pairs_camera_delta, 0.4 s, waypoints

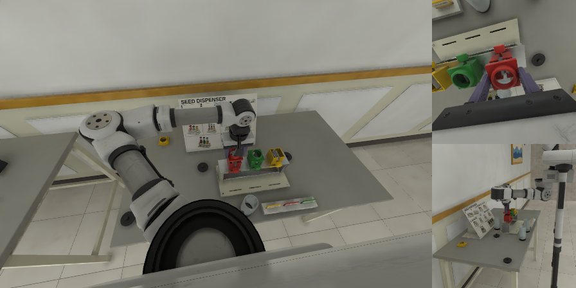R 80 41 613, 0 61 80, -99 12 -9, 59. Base. Head -8 52. Camera 708, 0 -61 -79

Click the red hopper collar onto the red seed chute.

position x=+2 y=+7 z=+8 rotation rx=+0.0 ry=+0.3 rz=-0.2 grip=-9
